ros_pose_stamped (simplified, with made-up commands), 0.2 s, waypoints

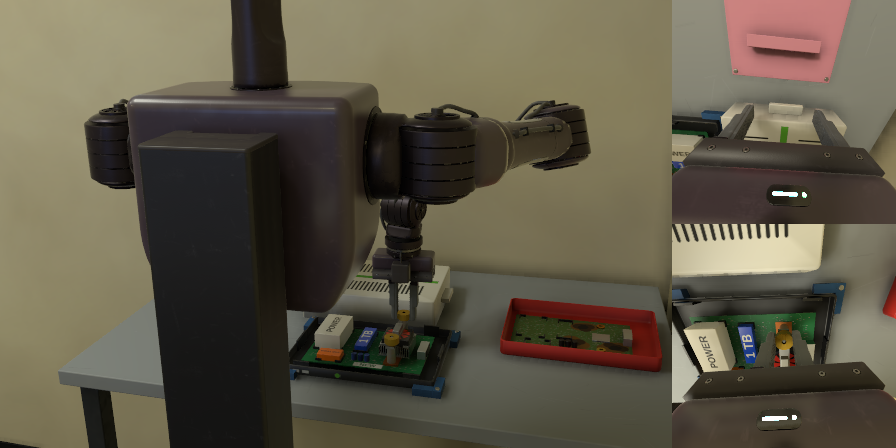R 434 -110 913, 0 0 -100, 4 -100 0, 23. L 621 144 923, 0 0 -100, 100 -1 0, 85. Base. Camera -855 -374 1503, 91 28 -30, 28 -96 -3
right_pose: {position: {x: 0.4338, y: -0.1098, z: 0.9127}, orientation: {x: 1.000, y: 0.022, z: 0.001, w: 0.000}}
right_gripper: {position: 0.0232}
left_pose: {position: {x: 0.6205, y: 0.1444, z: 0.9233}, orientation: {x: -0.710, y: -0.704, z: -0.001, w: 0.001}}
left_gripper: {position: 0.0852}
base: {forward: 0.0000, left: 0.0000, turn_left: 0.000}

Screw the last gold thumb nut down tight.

right_pose: {position: {x: 0.4336, y: -0.1100, z: 0.9130}, orientation: {x: 1.000, y: 0.022, z: 0.000, w: 0.000}}
right_gripper: {position: 0.0342}
left_pose: {position: {x: 0.6205, y: 0.1443, z: 0.9232}, orientation: {x: -0.710, y: -0.704, z: -0.001, w: 0.001}}
base: {forward: -0.0001, left: -0.0001, turn_left: 0.000}
